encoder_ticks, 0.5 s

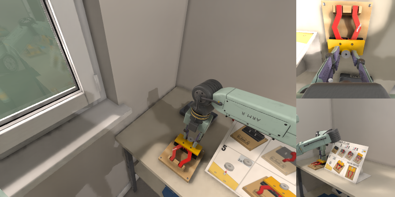R joints 59 108 -88 125 -74 82 76, 617 35 73, 1 0 -100, 20 98 0, 35. Torso joints 611. Base. Camera 231 40 571, 68 36 -64, 47 -89 0
2718,3274,1049,3466,1202,2977,2917,35,611,0,0,2048

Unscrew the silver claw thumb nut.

2715,3275,1048,3464,1203,2980,3635,31,611,0,0,2048
